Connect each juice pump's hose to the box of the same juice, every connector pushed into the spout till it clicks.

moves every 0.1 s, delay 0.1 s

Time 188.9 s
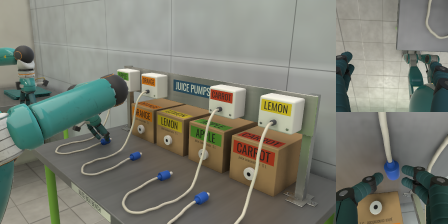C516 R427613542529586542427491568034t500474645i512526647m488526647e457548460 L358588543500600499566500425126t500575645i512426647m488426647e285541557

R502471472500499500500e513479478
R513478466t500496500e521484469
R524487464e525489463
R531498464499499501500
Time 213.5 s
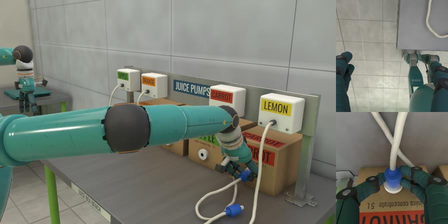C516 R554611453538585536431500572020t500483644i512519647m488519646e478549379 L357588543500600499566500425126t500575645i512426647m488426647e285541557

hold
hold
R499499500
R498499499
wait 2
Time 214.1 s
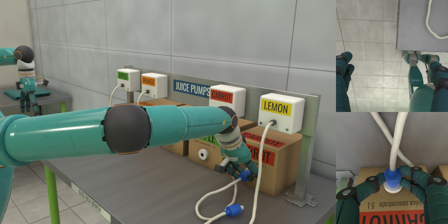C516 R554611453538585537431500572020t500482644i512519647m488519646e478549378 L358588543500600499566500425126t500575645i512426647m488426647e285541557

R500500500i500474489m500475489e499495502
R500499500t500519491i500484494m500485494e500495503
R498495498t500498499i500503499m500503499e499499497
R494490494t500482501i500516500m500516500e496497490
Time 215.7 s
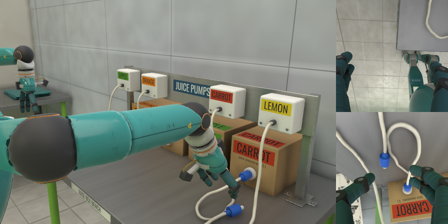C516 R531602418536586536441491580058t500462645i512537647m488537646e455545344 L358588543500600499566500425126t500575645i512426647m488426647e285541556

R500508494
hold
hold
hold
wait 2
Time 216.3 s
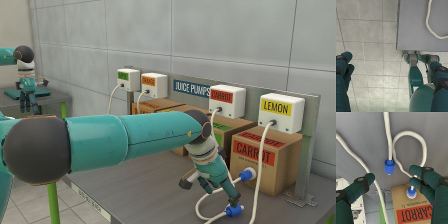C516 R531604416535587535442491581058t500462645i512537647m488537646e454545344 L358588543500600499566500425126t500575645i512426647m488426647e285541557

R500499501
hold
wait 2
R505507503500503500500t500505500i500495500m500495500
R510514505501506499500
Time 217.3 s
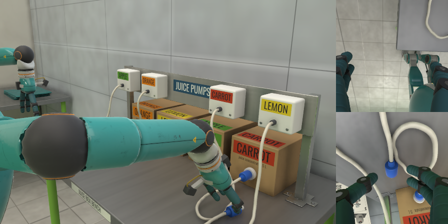C516 R536612419539586532451490587048t500468645i512532647m488533646e460545349 L358588543500600499566500425126t500575645i512426647m488426647e285541557

R506512504
R504508502
hold
R500501501500501500500
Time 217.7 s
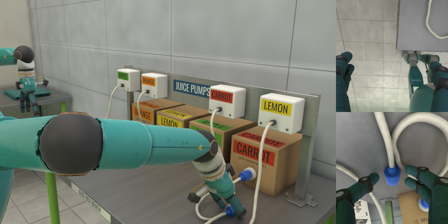C516 R539618422540586531453490587043t500469645i512530647m488529646e463546352 L358588543500600499566500425126t500575645i512426647m488426647e285541557

hold
R500500500
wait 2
R500500499
hold
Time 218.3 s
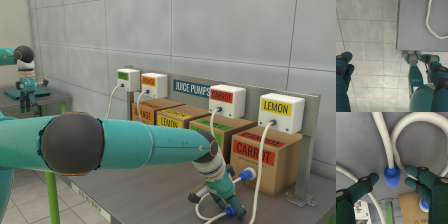C516 R539618422540586531453490588044t500469645i512530647m488529646e463546352 L358588543500600499566500425126t500575645i512426647m488426647e285541557

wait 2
Rt500508500i500491500m500492500
Rt500512500i500488500m500489500
Rt500512500i500488500m500489500
Rt500503500i500499500m500499500
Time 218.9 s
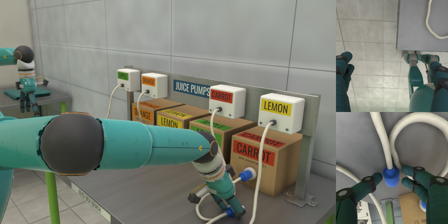C516 R539618422540586531453490588026t500478646i512521647m488520646e463546352 L358588543500600499566500425126t500575645i512426647m488426647e285541557

Rt500509497i500491497m500493498
Rt500522491i500481493m500484494
Rt500532484i500473489m500475490
Rt500531483i500473488m500476490
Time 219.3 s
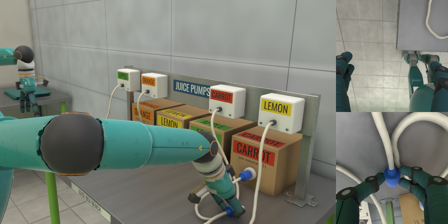C516 R539618422540586531453490588020t500481645i512520647m488518646e463546352 L358588543500600499566500425126t500575645i512426647m488426647e285541557

R499496499i500473488
R498487498m500476490
R495476498
R492465498
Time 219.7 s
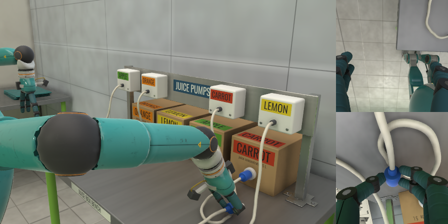C516 R538612421540586531453490588019t500482644i512520646m488517646e461545350 L358588543500600499566500425126t500575645i512426647m488426647e285541557

R485462505500499500500
R476465515500497500500
R470475526499497500500
R467488534499497499500
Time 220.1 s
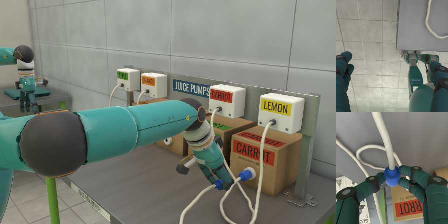C516 R530599425540586532451491587019t500482644i512520646m488517646e458544348 L358588543500600499566500425126t500575645i512426647m488426647e285541557

R466496539499497499500
R465499540499497500500
R465500539499497500500t500528485i500474489m500478490
R465501539499496499500t500522489i500479492m500482493
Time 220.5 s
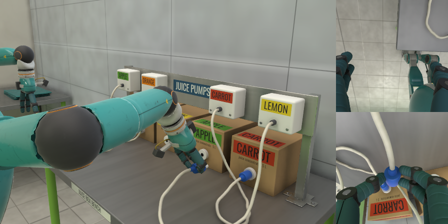C516 R512597444540586532447493584019t500482644i512520647m488517646e463544354 L358588543500600499566500425126t500575645i512426647m488426647e285541557

R465500539499496499500t500521490i500480492m500483493e515495524
R465500539499497500500
R464499541499497499500
R464501540499497499500
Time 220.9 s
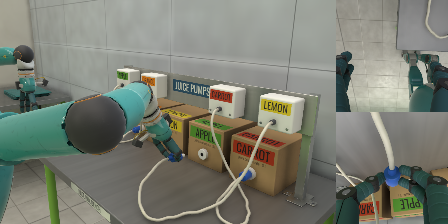C516 R497597461540586533443496582019t500482644i512520647m488518646e471541366 L358588543500600500566500425126t500575645i512426647m488426647e285541557

R465500539499497500500
R465500539499496500500
R465500540500496499500e510492547
R465500540500497499500e507491549
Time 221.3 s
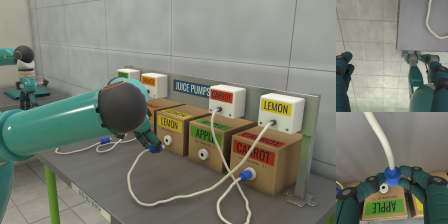C516 R483597477539586533439497579019t500482644i512520647m488518646e476540380 L358588543500600500566500425126t500575645i512426647m488426647e285541557

R467501540499497499500e503491553
R470503541499497499500e500495555
R481508542499497499500
R497517543499497500500
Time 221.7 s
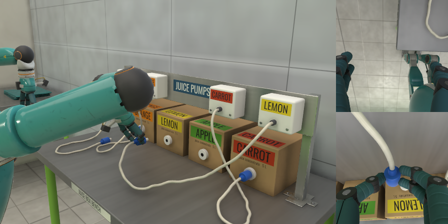C516 R469598495539585534435499576019t500482644i512520647m488518646e478536404 L358588543500600500566500425126t500575645i512426647m488426647e285541557

R511522538500498500500t500523489i500479492m500482493
R519522528t500526487i500476491m500480492
R519518519t500529484i500474489m500477490
R515512512t500530483i500473488m500476489
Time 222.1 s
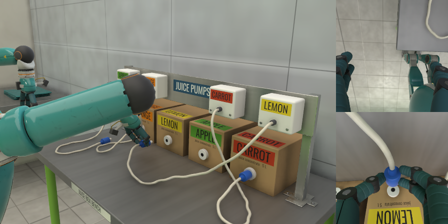C516 R474607510539586534434500575019t500482644i512520647m488518646e478542419 L358588543500600499566500425126t500575645i512426647m488426647e285541557

R509507507
R504503503
hold
hold
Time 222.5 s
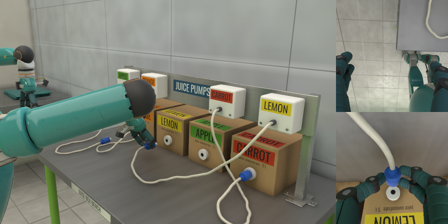C516 R477610513538586535434500575019t500482644i512520647m488518646e479545421 L358588543500600499566500425126t500575645i512426647m488426647e285541557

Rt500525488i500476490m500480492
Rt500521490i500480492m500483493
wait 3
R506500504500499499500
R513500509500498499500e499499503
R517500512501497499500e499500504
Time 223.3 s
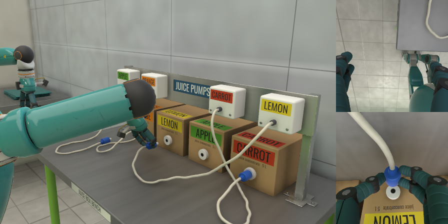C516 R480610514539585535432500574019t500482644i512520647m488518646e479545422 L358588543500600499566500425126t500575645i512426647m488426647e285541556

R517499513501497498500
R514500511
R510500508501500500500
R507500507
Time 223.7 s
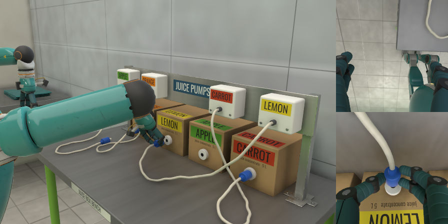C516 R486610519539584537431501572019t500482644i512520647m488518646e478546424 L358588543500600499566500425126t500575645i512426647m488426647e285541556

R507500507
hold
R502499502t500523489i500478491m500482493
Rt500526487i500476490m500480492
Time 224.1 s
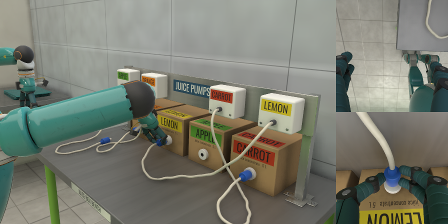C516 R488610521539584537431500572019t500482644i512520647m488517646e478547425 L358588543500600499566500425126t500575645i512426647m488426647e285541556

Rt500529485i500474488m500478490
R502500502t500530484i500472488m500476490
R505501505
R509502508
R512502510
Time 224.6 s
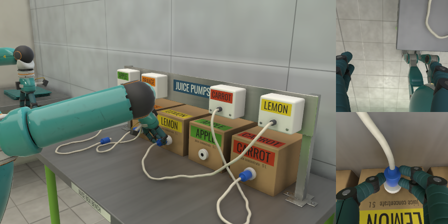C516 R489610522539584537431500572019t500482644i512519647m488517646e478547426 L358588543500600500566500425126t500575645i512426647m488426647e285541556

R513502512
R512503511
R509502507
R504501503
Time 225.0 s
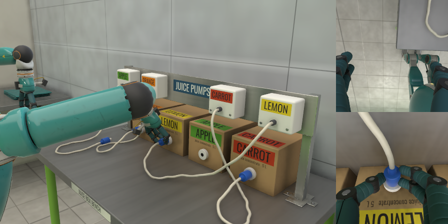C516 R490610523538585537431500572019t500482644i512519647m488517645e478548428 L357588542500600500566500425126t500575645i512426647m488426647e285541556

R499500499
R498500498
hold
hold
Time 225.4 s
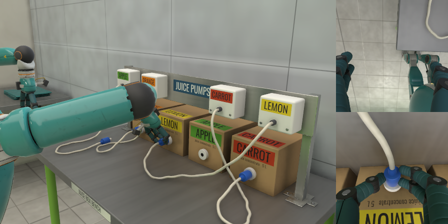C516 R490610523539584538431500572019t500482644i512519647m488517646e478547426 L358588543500600499566500425126t500575645i512426647m488426647e285541557

hold
R498500499
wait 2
R499500500t500516493i500486495m500487495
R500499500t500499500i500499500m500499500
R498495498t500499500i500501500m500501500
R494490495t500498500i500503500m500503500e499491495
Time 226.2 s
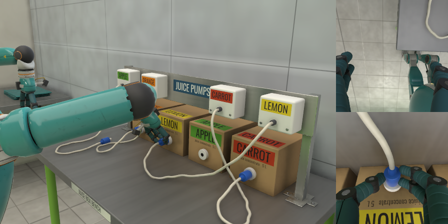C516 R490610523539584538431500572021t500481644i512520647m488518646e478548426 L358588543500600499566500425126t500575645i512426647m488426647e285541556

R488484490t500497500i500504500m500504500e499486491
R483481486t500492500i500508499m500509500
R477480482499502500500t500484501i500515500m500517501
R470478480500504501500t500486501
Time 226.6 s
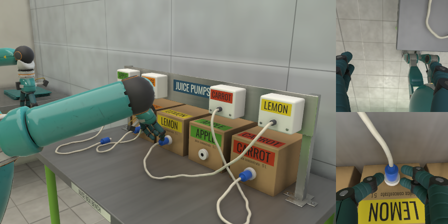C516 R484602518539584537431500572033t500475645i512526647m488524646e478541422 L358588543500600499566500425126t500575645i512426647m488426647e285541557

R462483478501506502500i500509500m500510500
R457486479501509502500t500496500e494483500
R453489488500510502500t500498500
R450492500500510502500
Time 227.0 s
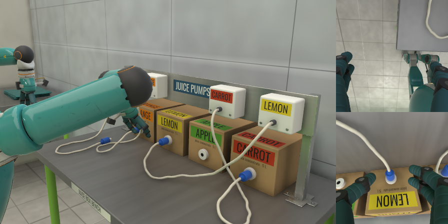C516 R467595508542584534439497579056t500463645i512537647m488536647e475534422 L358588543500600499566500425126t500575645i512426647m488426647e285541556

R453496516500510501500
R458497529500510501500
R462499536501510502500e470496550
R464499538501510502500e466496547
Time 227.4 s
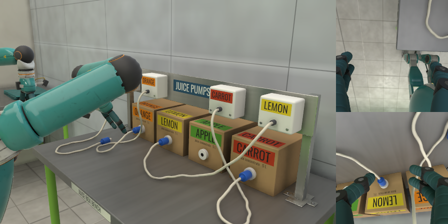C516 R447593517545585528452496588057t500462646i512537647m488537646e465532443 L358588543500600499566500425126t500575645i512426647m488426647e285541557

R464499539501509502500
R464500539502509501500
R466504539502510501500
R469508538502509501500
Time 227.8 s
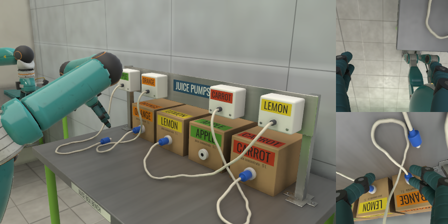C516 R433593532546586523465494593057t500462646i512537647m488537646e452533458 L358588543500600500566500425126t500575645i512426647m488426647e285541557

R478516532501508501500
R488523523501507501500e474517521
R496522514502505501500e486513512
R500517507502503501500
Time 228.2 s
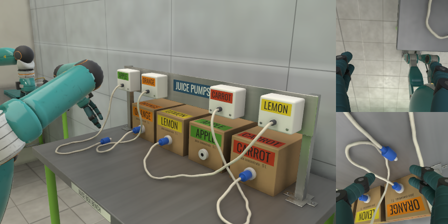C516 R422601546547586517479492597057t500462646i512537647m488537646e435541473 L358588543500600500566500425126t500575645i512426647m488426647e285541557

R502509502
R501503500500500500500
R500500500
hold
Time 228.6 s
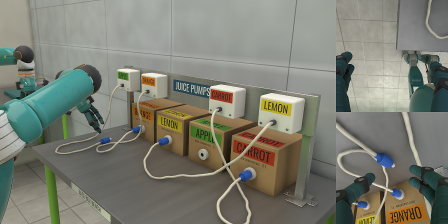C516 R423604547547586517481491598057t500462646i512537647m488537646e435543474 L358588543500600499566500425126t500575645i512426647m488426647e285541557

R500500500500499500500t500504500i500496500m500496500
R501501497500496500500t500505500i500495500m500495500
R502502493500492500500t500505500i500495500m500495500
R503502490500486500500t500501500i500499500m500499500
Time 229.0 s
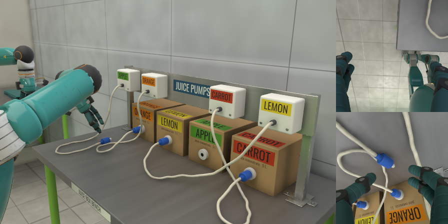C516 R423605547547586518478491597052t500465646i512535647m488534647e436543473 L358588543500600499566500425126t500575645i512426647m488426647e285541556

R504503488500482500500t500509498i500493499m500493499
R504505487500482500500t500502500i500497500m500498500
R505507488500482500500t500509498i500493499m500493499
R505509492500481500500t500498501i500501500m500501501e522499483
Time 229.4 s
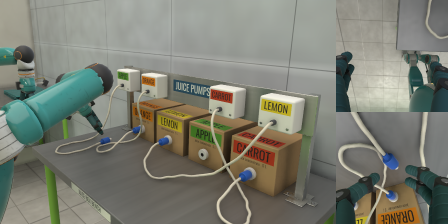C516 R424606542541586530455491589041t500471645i512529646m488529646e447541466 L358588543500600499566500425126t500575645i512426647m488426647e285541556

R506511496500481500500i500501500
R505512501500481500500
R505513504500482500500m500501500
R505512505500487500500t500499500
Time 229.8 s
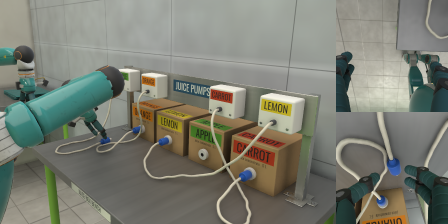C516 R426611541529586542429491569042t500470646i512529646m488530647e457544459 L358588543500600499566500425126t500575645i512426647m488426647e285541556

R504512505500492500500
R503510505500496500500
R503509505
R502508505
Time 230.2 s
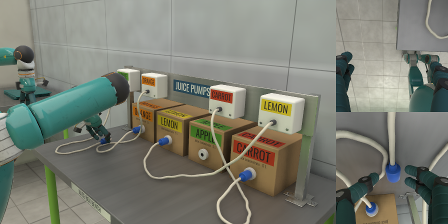C516 R428616543524586544421491561043t500469646i512529646m488530647e459547459 L358588543500600499566500425126t500575645i512426647m488426647e285541557

R502506503
R501504502
R501503501
hold
